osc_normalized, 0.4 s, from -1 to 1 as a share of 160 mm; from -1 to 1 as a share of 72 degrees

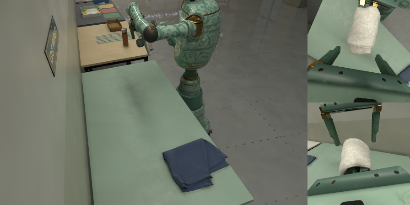R 384 98 1187, 68 70 -23, 73 -67 12, 7. L 415 140 1217, -7 -7 -99, -72 69 0, 106. Base. Camera 218 1580 1791, 6 -78 -63, -100 -5 -3

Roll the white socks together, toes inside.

[0.000, 0.000, 0.000, 0.000, 0.000, 0.000, 0.90, -0.056, -0.017, 0.015, 0.000, 0.000, 0.004, -0.93, 0.000, 0.000, 0.000]
